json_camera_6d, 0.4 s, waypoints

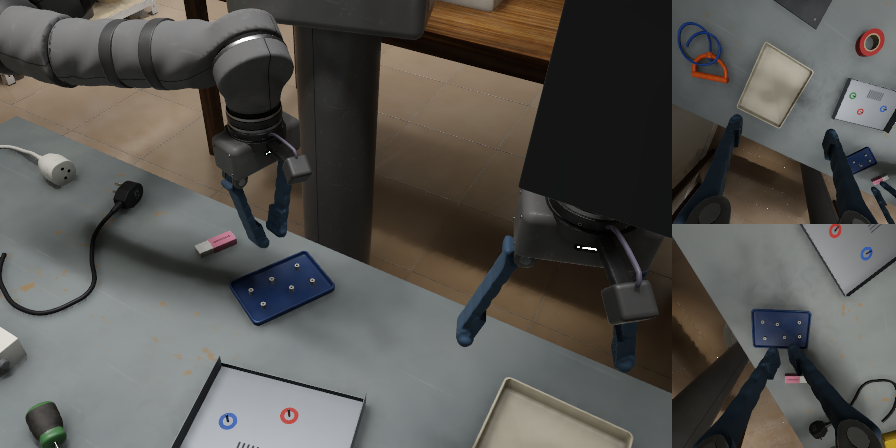R -92 8 813, 1 75 66, -72 46 -51, 13. L 190 106 558, 0 75 67, -98 -13 15, 124. Camera 655, 0 -75 -67
{"right": {"position": [-0.092, 0.008, 0.813], "rotation": [0.693, 0.476, -0.541, -0.721, 0.464, -0.515], "gripper": 0.013}, "left": {"position": [0.190, 0.106, 0.558], "rotation": [-0.202, 0.652, -0.731, -0.979, -0.134, 0.152], "gripper": 0.124}}

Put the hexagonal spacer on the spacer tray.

{"right": {"position": [-0.092, 0.004, 0.809], "rotation": [0.693, 0.479, -0.539, -0.721, 0.466, -0.513], "gripper": 0.013}, "left": {"position": [0.190, 0.106, 0.558], "rotation": [-0.202, 0.652, -0.731, -0.979, -0.134, 0.152], "gripper": 0.124}}
